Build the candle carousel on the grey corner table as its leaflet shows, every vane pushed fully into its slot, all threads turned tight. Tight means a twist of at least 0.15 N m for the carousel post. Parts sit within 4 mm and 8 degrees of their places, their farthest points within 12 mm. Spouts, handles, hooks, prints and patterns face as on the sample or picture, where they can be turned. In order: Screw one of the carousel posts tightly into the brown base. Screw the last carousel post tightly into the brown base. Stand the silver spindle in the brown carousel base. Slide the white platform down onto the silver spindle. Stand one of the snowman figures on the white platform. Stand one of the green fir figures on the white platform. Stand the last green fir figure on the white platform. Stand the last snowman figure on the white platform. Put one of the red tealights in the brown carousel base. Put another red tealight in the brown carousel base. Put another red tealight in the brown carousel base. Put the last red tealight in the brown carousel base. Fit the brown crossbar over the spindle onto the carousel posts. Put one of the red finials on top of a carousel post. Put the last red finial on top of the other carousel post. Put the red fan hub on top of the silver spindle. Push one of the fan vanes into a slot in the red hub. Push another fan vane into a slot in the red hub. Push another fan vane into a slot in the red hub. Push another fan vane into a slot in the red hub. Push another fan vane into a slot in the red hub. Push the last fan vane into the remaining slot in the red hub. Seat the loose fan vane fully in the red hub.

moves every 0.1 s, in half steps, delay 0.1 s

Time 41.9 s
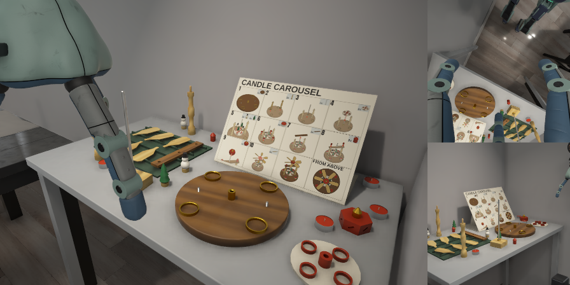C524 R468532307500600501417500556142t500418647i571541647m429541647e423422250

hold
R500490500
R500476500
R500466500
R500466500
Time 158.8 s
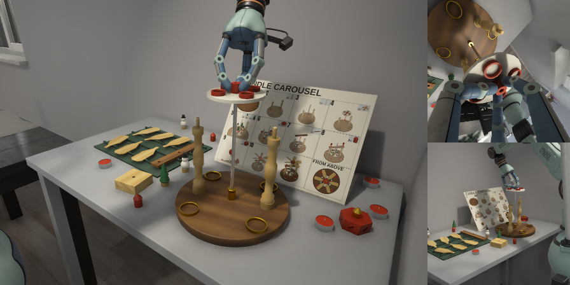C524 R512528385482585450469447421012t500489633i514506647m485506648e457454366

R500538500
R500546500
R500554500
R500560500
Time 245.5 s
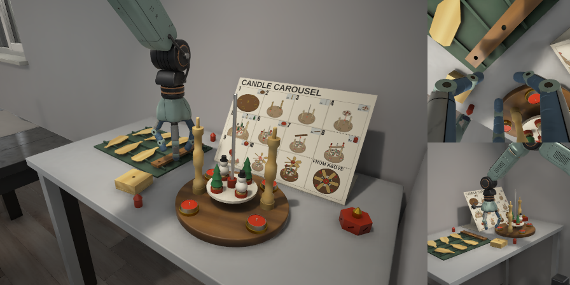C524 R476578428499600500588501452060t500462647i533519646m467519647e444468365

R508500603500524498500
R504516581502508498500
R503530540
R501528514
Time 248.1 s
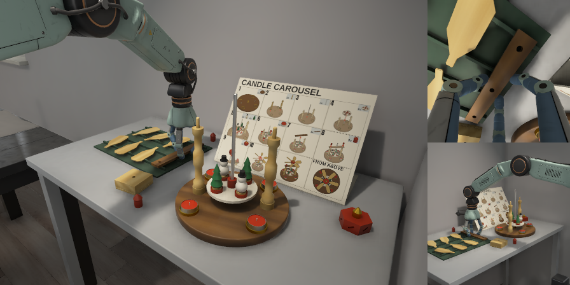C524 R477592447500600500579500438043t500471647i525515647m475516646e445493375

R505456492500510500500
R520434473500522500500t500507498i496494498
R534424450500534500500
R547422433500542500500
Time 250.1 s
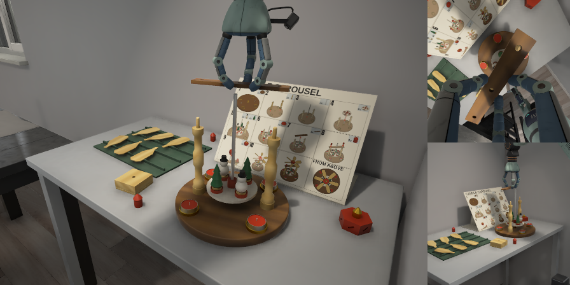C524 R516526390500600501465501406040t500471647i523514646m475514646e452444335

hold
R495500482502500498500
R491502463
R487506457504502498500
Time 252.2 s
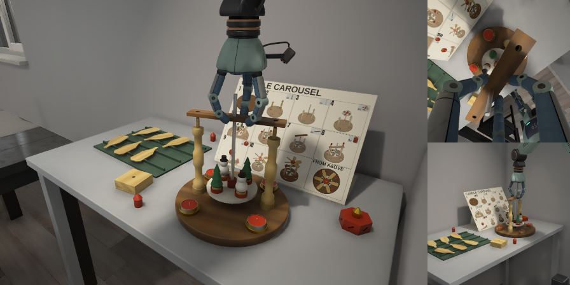C524 R514541381502600503464504407040t500471647i523514646m475514646e451441332

hold
R500506500502500500500
R500510500
R500510498502500498500
R500508500
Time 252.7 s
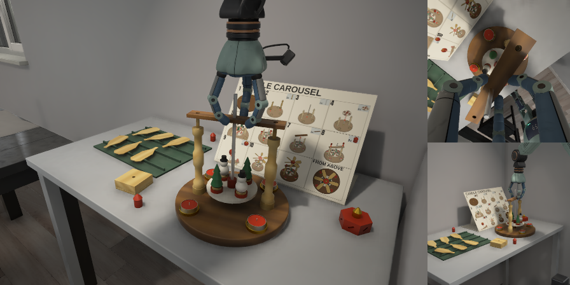C524 R514543381502600504464504407040t500471647i523514646m475514646e452441332

R500504500
hold
hold
R500512500
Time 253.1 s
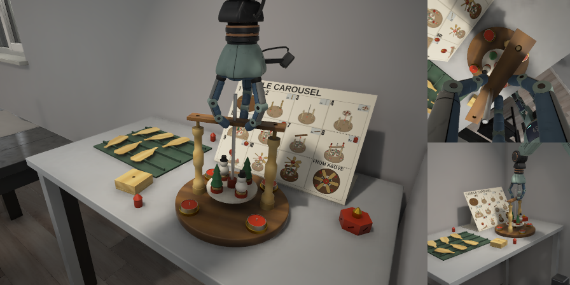C524 R514543381502600505465505407040t500471647i523514646m475514646e452441332

R500524500
R500526500
R500518500
R500510500
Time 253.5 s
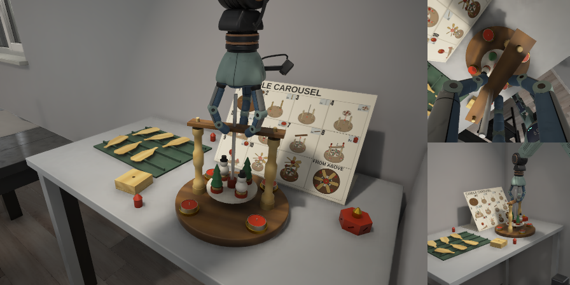C524 R514548381502600505464505407040t500471647i523514646m475514646e453443333

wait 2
Rt500507498i499496500m500497500
Rt500502499i500499500m500499500
Rt500499500i501500500m499501500
Rt500497500i503501500m497501500
Rt500495500i505502500m495502500
Rt500491499i510505500m491505500
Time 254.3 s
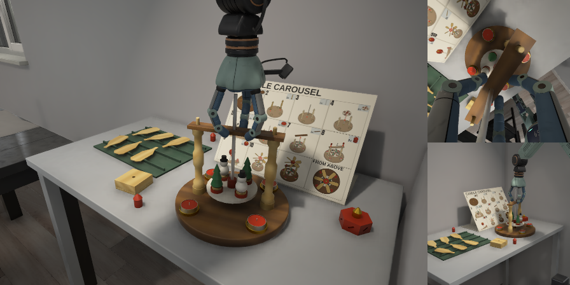C524 R514549381502600505465505407044t500468647i524515646m474516646e453443333

Rt500494499m493504500
Ri505503500m497502500
hold
Rt500501500
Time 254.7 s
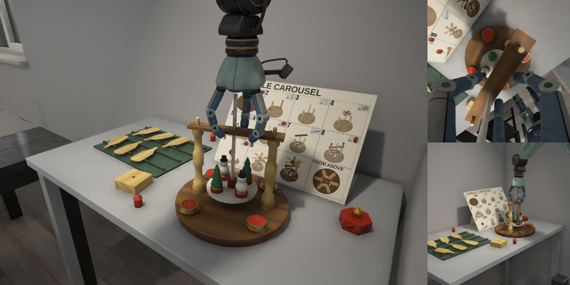C524 R514549381502600505465505407060t500461646i532519646m467519646e453443333

R500496500
R498476500
R492456501500498502500
R457456511498490502500
R418466520498484500500
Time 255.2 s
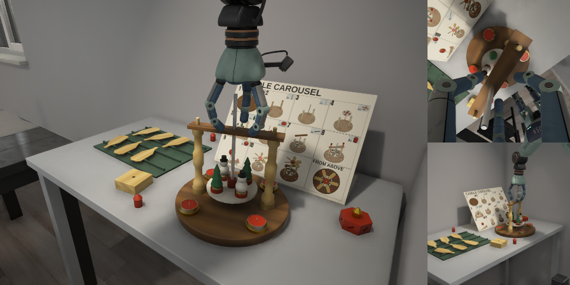C524 R512542382502600505466505406059t500462646i532519646m467519646e449440332

R394486524496482500500
R386506521496482502500
R395534512498480502500
R404558501498480502500
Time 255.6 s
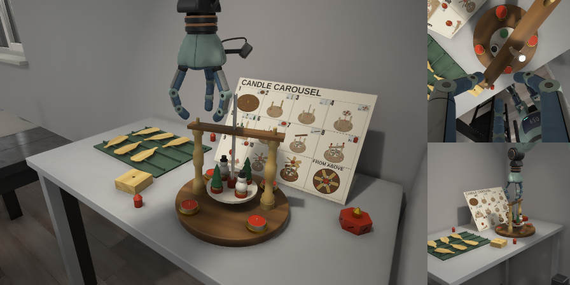C524 R490541386502600502479503402059t500462646i532519646m467519646e438434331

R410576493496482502500
R418584492498484502500
R422590492500488502500
R428592492
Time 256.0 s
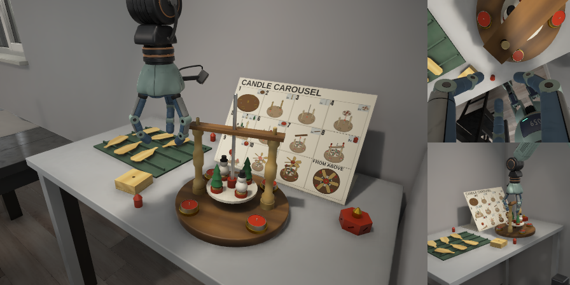C524 R471558385501600501492501400059t500462646i532519646m467519646e435435335

R434594493
R442592494500500502500
R462576497
R484552499
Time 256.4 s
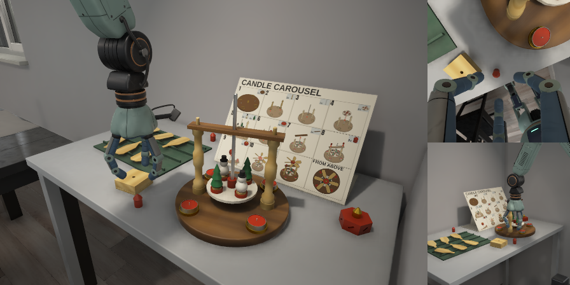C524 R457578384500600500493500400059t500462646i532519646m467519646e437443346

R498528500
R500508500
hold
hold
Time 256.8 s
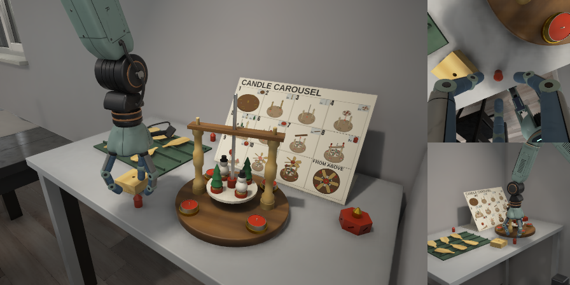C524 R456584384500600500493500400059t500462646i532519646m467519646e438445348

Rt500505500i496497500m504498500
Rt500512500i490494500m509494500
Rm509494500
Rt500503499i497498499m503498499
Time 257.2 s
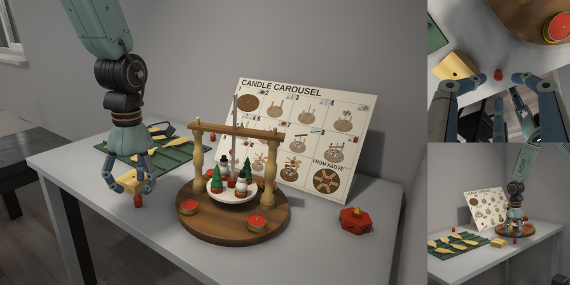C524 R456583384500600500493500400042t500472646i525515646m474515646e438445348

Rt500512496i484491494m516491494
Rt500503499i497498499m503499499
Rt500513496i485491494m515492494
Rt500496502i505503503m495503503
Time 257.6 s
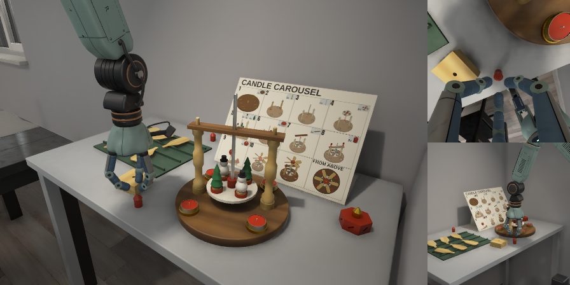C524 R456583384500600500493500400024t500479644i516509643m483510643e438445348

R500502500t500504499i494496498m506496499
R500514500t500493503i508505504m492504504
R500528500t500495502
R500536500i507504503
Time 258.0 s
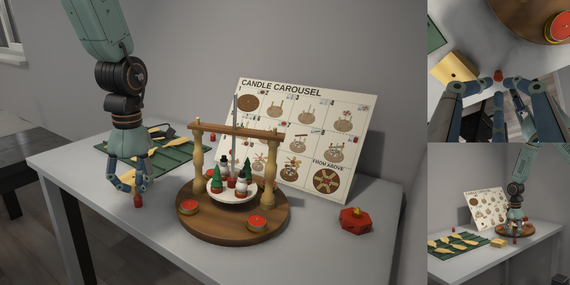C524 R456586384500600500493500400028t500477646i518511645m481511645e439447350

R502538500
R500532500m499501501
R500522500
R500510500
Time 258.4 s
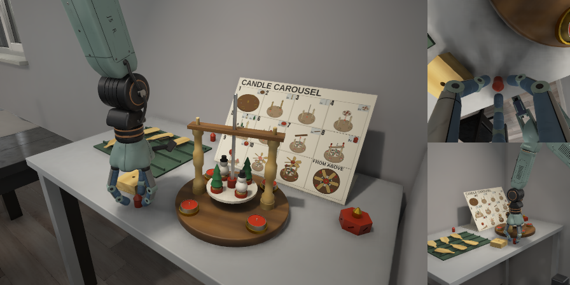C524 R457593384500600500493500400035t500474647i522512646m478513647e441451353

hold
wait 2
Rt500512500i490494500m511494500
hold
Rt500509500i492496500m508495500
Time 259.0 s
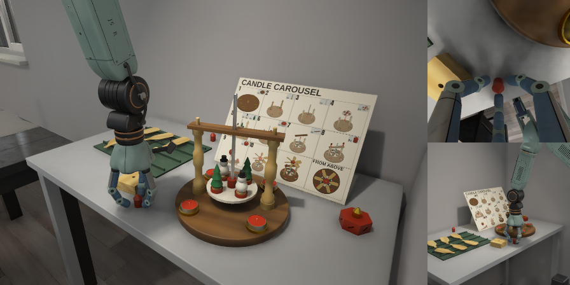C524 R457594384500600500493500400025t500480647i518510647m482511647e441452354

Rt500504498i494497497m506496497
Rt500507496i490494494m510494494
Rt500510494i486492491m514492491
R500488500i487493493
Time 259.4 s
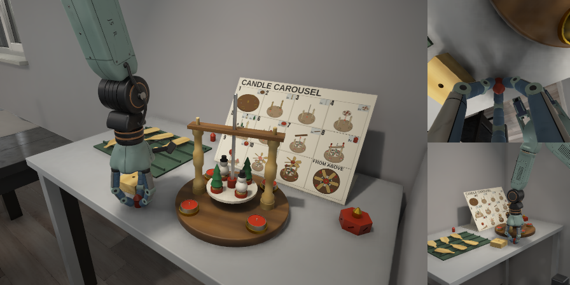C524 R457594384500600500493500400015t500485646i513508646m487507646e441452354

R500464500m513493493
R508436501t500509496i488493494
R520408504500502500500m512493493
R536396505500506500500
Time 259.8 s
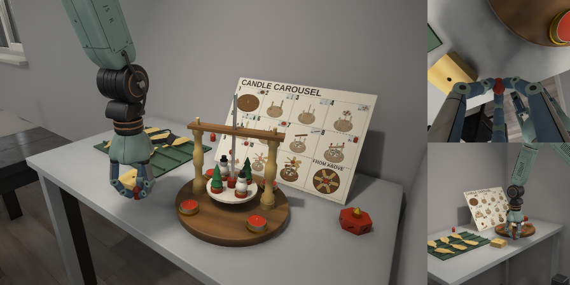C524 R458583384500600501493501400014t500485646i513507646m487507646e438443346

R550396506500510500500
R562398507498512500500
R566400503498512500500
R568404505500510500500
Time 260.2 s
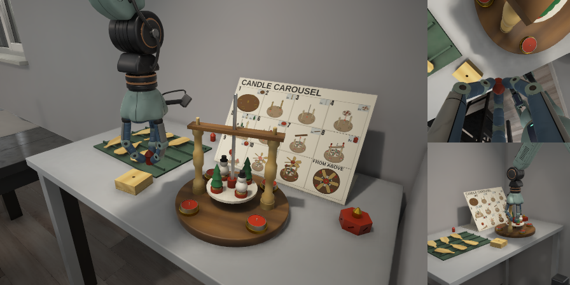C524 R469560385500600501486501401014t500485646i513507646m487507646e435435334

R571406512
R573412520
R576420528
R564452525
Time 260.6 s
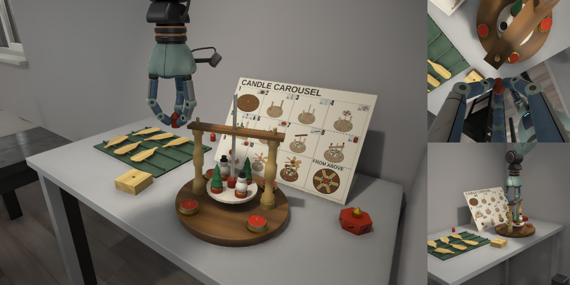C524 R485540388500600501482501402014t500485646i513507646m487507646e437434331

R539498515
R517522509
hold
R500504500
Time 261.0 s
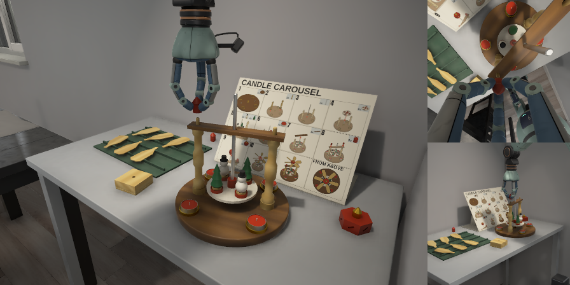C524 R492538391500600501482501402014t500485646i513507646m487507646e441437334

Ri489492493
hold
R500504500
R500512502498500502500
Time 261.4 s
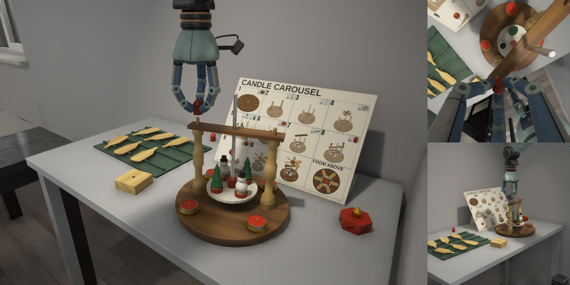C524 R492539391500600501482501402014t500485646i513507646m487507646e441437333

R500518502496500502500
R500516502498500502500
R500510500
hold
